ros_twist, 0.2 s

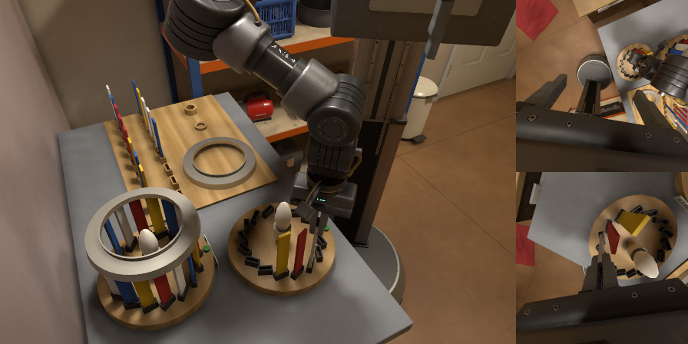R 473 -170 171, 0 0 -100, -17 -99 0, 5. L 457 -1 546, 0 0 -100, 0 -100 0, 110. Base. Camera 954 -221 759, -72 -10 -68, -14 99 0

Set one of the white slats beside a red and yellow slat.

right_twist: {linear: {x: -0.002, y: -0.001, z: -0.024}, angular: {x: 0.00, y: 0.00, z: 0.00}}
right_gripper: {position: 0.000}
left_twist: {linear: {x: 0.000, y: 0.000, z: 0.000}, angular: {x: 0.00, y: 0.00, z: 0.00}}
left_gripper: {position: 0.110}
cmd_vel: {linear: {x: 0.000, y: 0.000}, angular: {z: 0.00}}
